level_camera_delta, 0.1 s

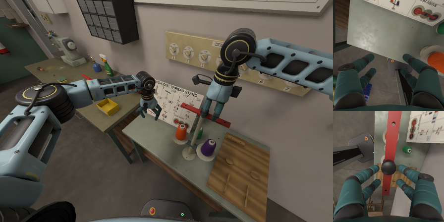R 165 310 282, 0 100 -1, 46 1 89, 38, tips 18 -27 131, 19 27 131, -19 26 131, -19 -26 131. L -90 483 415, 0 100 0, 97 0 -25, 59, tips 19 37 131, 19 -38 131, -19 -37 131, -19 37 131. Base. Camera 731, 0 74 68, 100 0 0

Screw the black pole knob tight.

R501501511500431500501t500499500m500499500r500500500 L500500500500500500499t500500500i500500500m500500500r500500500 B500500500
